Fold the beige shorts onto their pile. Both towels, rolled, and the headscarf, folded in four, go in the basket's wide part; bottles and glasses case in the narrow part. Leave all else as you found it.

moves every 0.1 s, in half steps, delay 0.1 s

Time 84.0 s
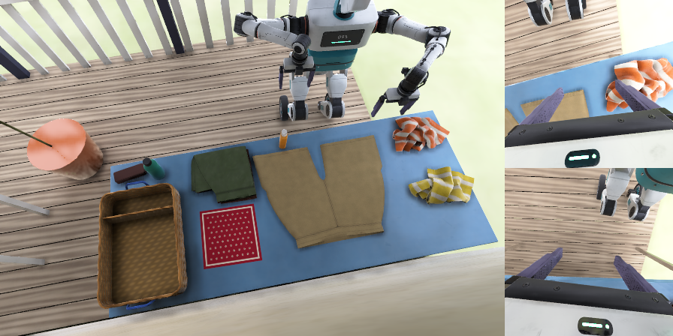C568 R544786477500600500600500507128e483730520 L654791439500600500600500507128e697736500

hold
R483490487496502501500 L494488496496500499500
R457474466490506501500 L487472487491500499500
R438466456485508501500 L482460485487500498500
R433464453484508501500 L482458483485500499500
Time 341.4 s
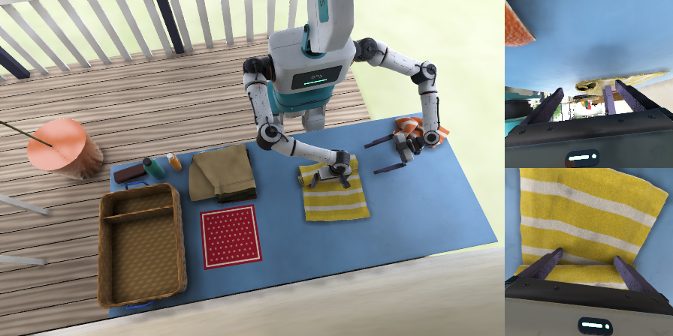C568 R580820362500600499402500482128e509737380 L633813388415550485518500402128e686756470

R494500532
R495498527
R495500527
R495502527
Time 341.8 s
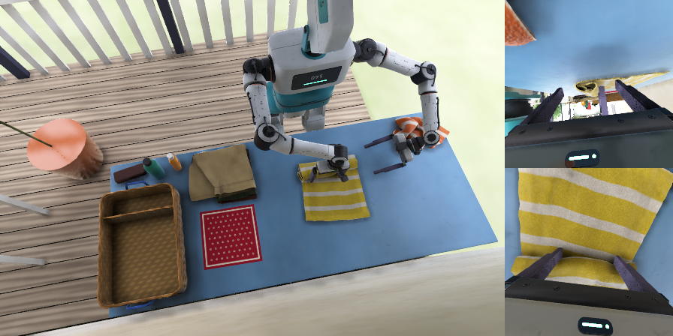C568 R579820369500600499402500482128e506736379 L633813388415550485518500402128e686757470

R497502528
R497500528
R495500527
R495500527
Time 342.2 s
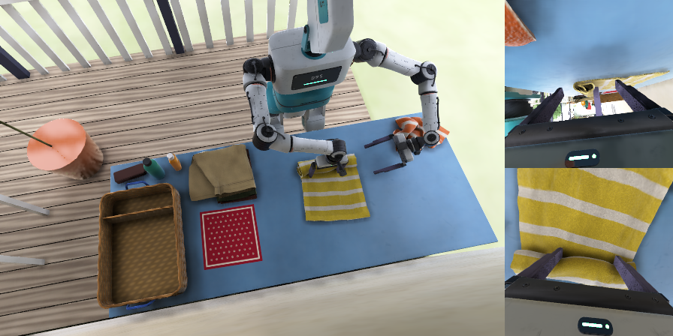C568 R578820375500600499402500482128e505735379 L633813388415550485518500402128e686757470

R495500529
R495500529
R494500525
R496500514
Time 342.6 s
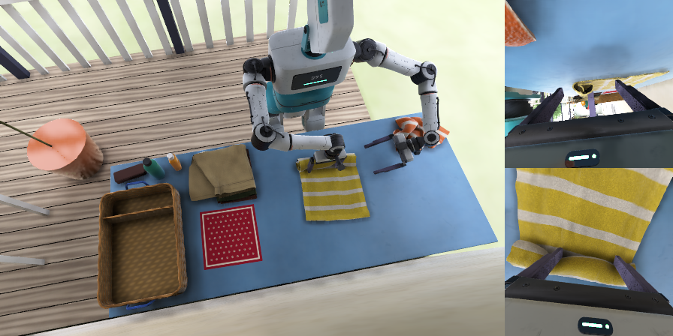C568 R577820381500600499402500482128e504735379 L633813388415550485518500402128e686757470

R499500504
hold
hold
R499500509
R496500520
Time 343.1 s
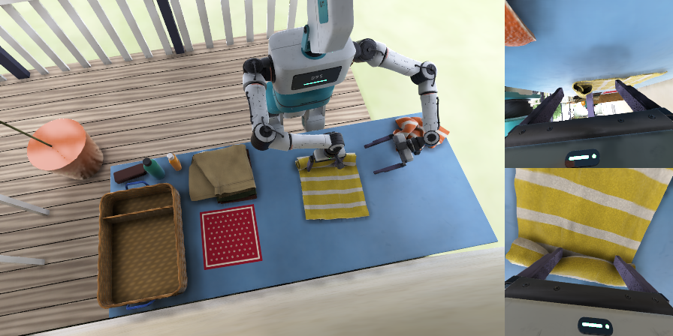C568 R577820382500600499402500482128e504735379 L633813388415550485518500402128e686757470

R495500523
R497500522
R497500522
R496500520
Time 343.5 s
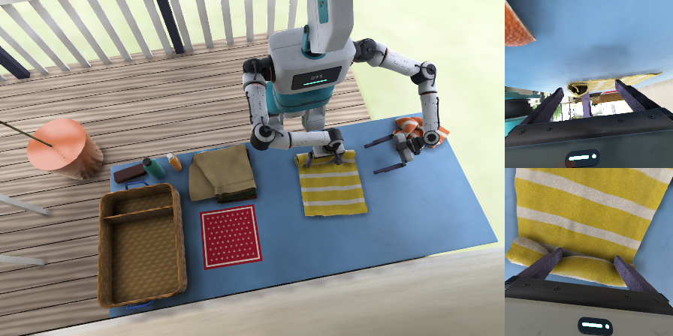C568 R576820387500600499402500482128e503735379 L633813388415550485518500402128e686757470

R498500513
hold
hold
hold
R504492486502500499500
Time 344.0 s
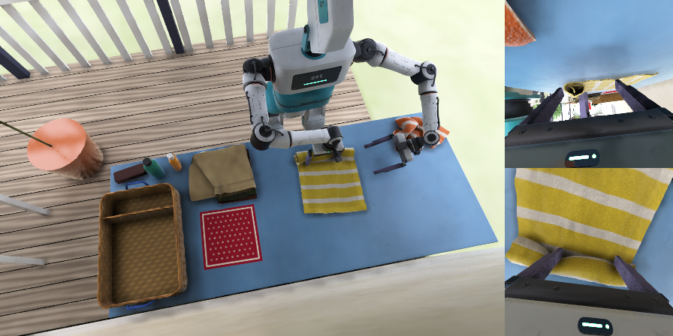C568 R576820389500600499402500482128e503735379 L633813388415550485518500402128e686757470

R507482477504500501500
R504468486
R501458502500500500500
R498452507
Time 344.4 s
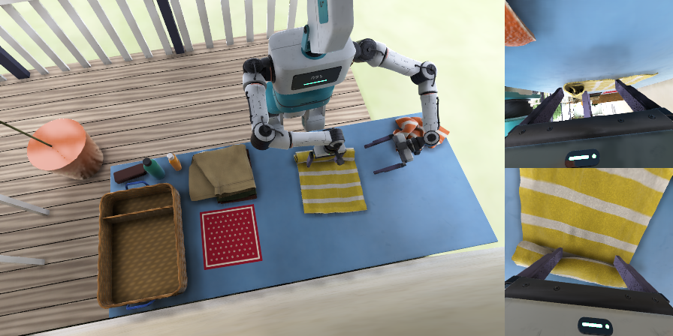C568 R577814386500600501402500482128e503732379 L633813388415550485518500402128e686757470

R498456513
R497474528
R493494547
R492502556
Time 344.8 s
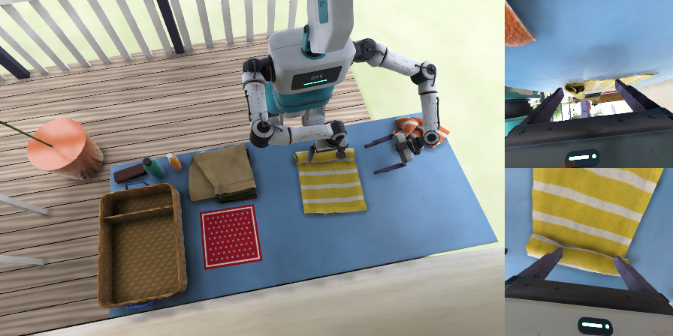C568 R576807391500600500402500482128e503728379 L633813388415550485518500402128e686757470

R493506553
R497518535
R499532515
R498538507
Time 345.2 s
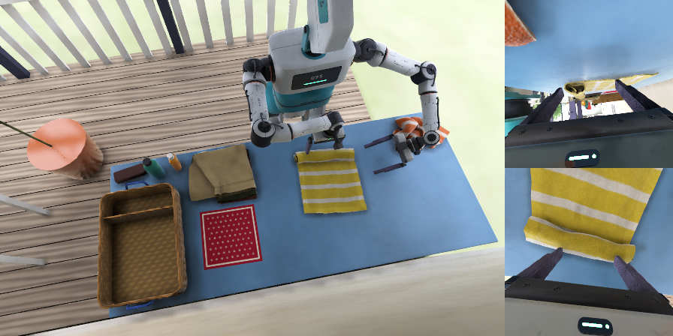C568 R575810400500600500402500482128e504730379 L633813388415550485518500402128e686757470

R499536503
R501522491
R504508480
R505500473
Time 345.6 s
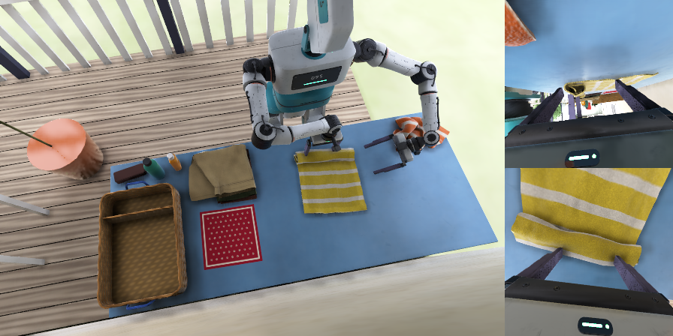C568 R575816400500600501402500482128e504733379 L633813388415550485518500402128e686757470

R505500473
R505500473e500494500
R504500473
R504500473
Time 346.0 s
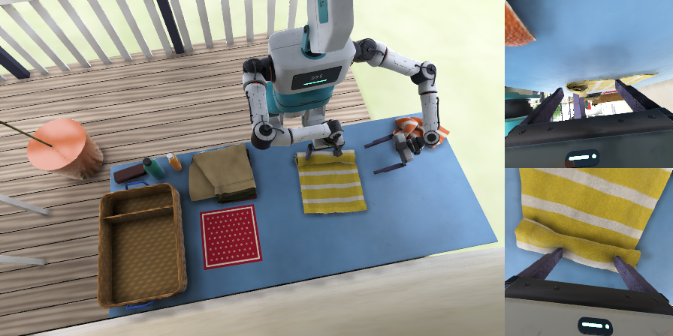C568 R576816394500600501402500482128e504732379 L633813388415550485518500402128e686756470

R504500473
R505500473
R506500475
R503500484
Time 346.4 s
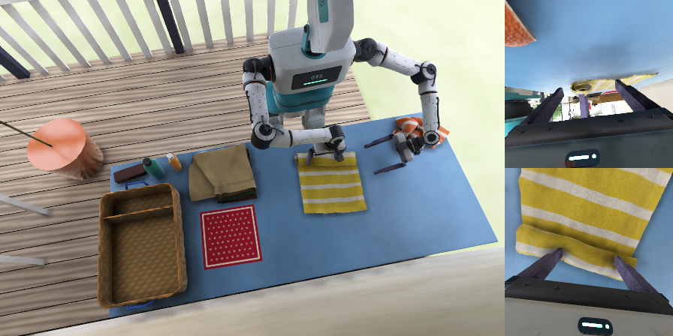C568 R577816388500600501402500482128e504733379 L633813388415550485518500402128e686756470

hold
hold
hold
hold
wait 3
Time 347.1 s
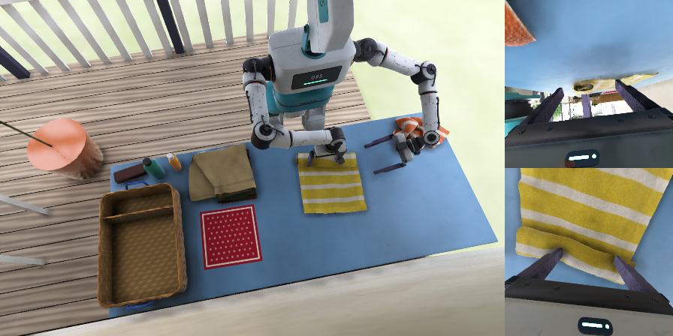C568 R577816386500600501402500482128e504733379 L633813388415550485518500402128e686756470

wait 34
R501500491
R504500482
R505500477
R505500477
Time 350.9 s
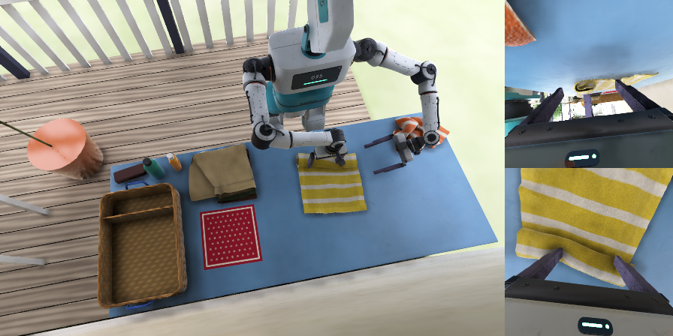C568 R578816383500600501402500482128e504733379 L633813388415550485518500402128e686756470

R503500478
R504498480
R502484487
R502468493
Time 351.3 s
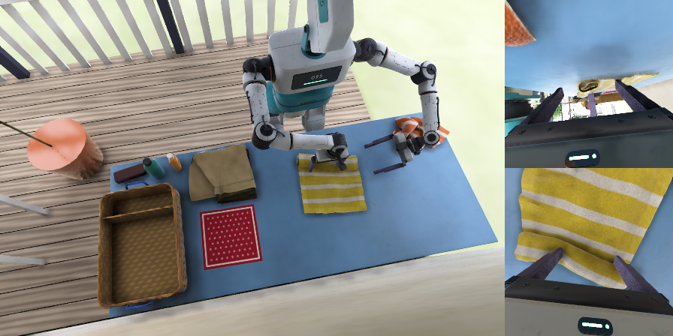C568 R578814379500600501402500482128e505733379 L633813388415550485518500402128e686756470

R501462496
R500464500
R497478522
R491494543
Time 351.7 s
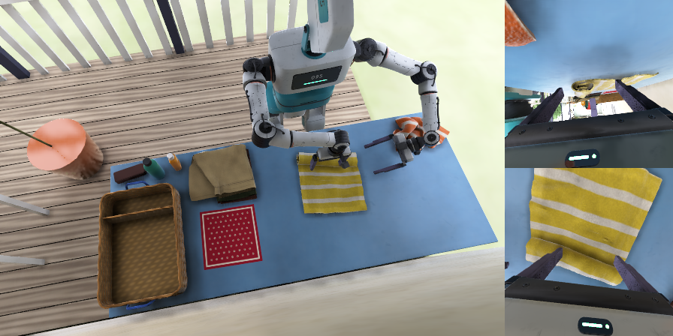C568 R578807381500600501402500482128e504729379 L633813388415550485518500402128e686756470

R490500552
R492500549
R494500532
hold
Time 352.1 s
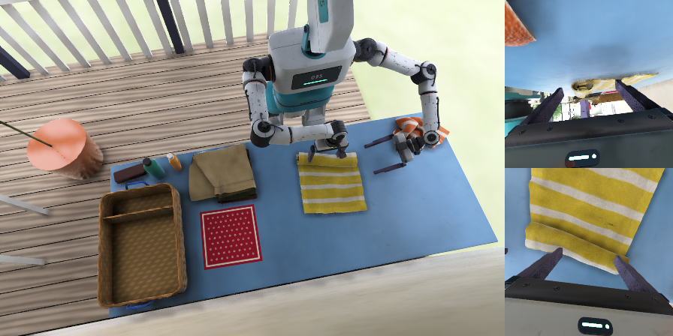C568 R576807390500600500402500482128e503728379 L633813388415550485518500402128e686756470

hold
hold
R495498504500488494460 L489494506499500498460
R488494508498476488460 L476488510499500498460
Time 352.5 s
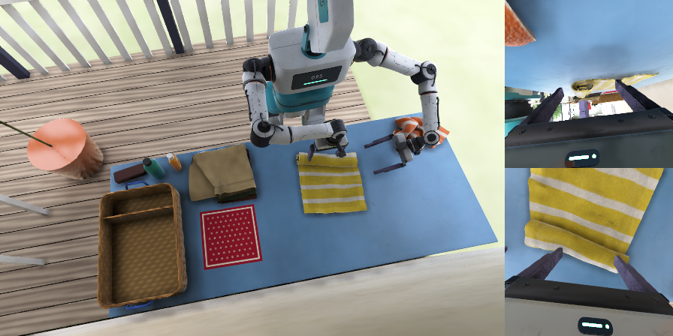C568 R576807390502600500402502479128e501728379 L632813389415551485517500402128e686756471

R484492510497470486460 L472486512501500497460
R486492507496470489460 L472486512501500497500
R488494508498472488460 L474486511501500497460
R486492509497472486460 L475486513501500497460
